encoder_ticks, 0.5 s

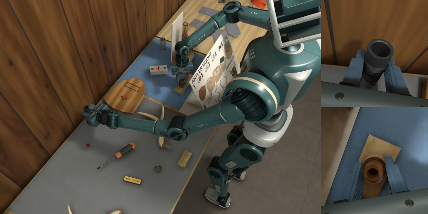R joints 77 15 -109 76 -82 61 -74, 443 -15 42, -17 19 -97, 75 66 0, 32. L joints 38 19 6 41 -124 25 -50, 714 432 83, 91 0 -41, 0 -100 1, 30. Torso joints 491. Base. Camera -32 837 1187, 34 -47 -82, -82 -58 -1
2923,2221,811,2912,1118,2740,1203,32,2485,2268,2121,2516,636,2327,1480,30,491,0,0,2048

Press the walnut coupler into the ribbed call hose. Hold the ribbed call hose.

2963,2238,825,2956,1130,2764,1243,0,2461,2267,2137,2612,559,2393,1562,0,490,0,0,2048
